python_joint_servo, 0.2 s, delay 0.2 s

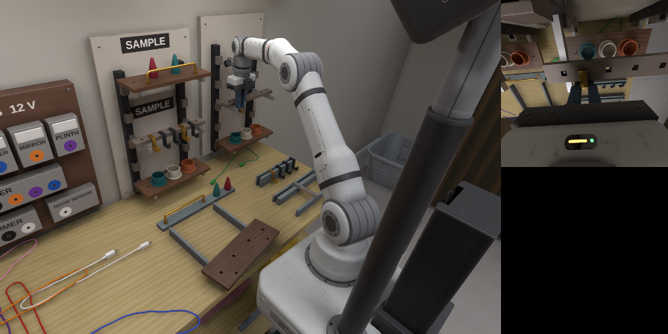R joints 17 44 55 0 82 -21, 704 -194 307, -1 0 -100, 8 -100 0, 11. Torso joints 537. Base. Camera -169 586 793, 59 -59 -55, -67 -74 8
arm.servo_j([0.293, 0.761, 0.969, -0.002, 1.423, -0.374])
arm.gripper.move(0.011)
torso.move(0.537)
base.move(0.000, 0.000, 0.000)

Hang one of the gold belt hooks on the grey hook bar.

arm.servo_j([0.293, 0.762, 0.971, -0.002, 1.420, -0.374])
arm.gripper.move(0.026)
base.move(0.000, 0.000, -0.001)
